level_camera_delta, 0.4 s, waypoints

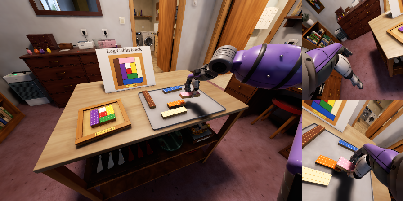R 207 291 451, 1 100 1, -16 -1 99, 28, tips 15 23 124, 24 66 126, 7 66 125, -10 42 56. L -481 130 -20, 0 100 0, 58 0 -81, 96, tips 15 12 123, 21 -106 124, 4 -106 125, -12 -107 122. Base. Head -35 37. Camera 375, 0 61 79, 100 0 0

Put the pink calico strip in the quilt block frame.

R380490490500499500486t503528491i498484495m499486495r500501499 L500500500 B500500500
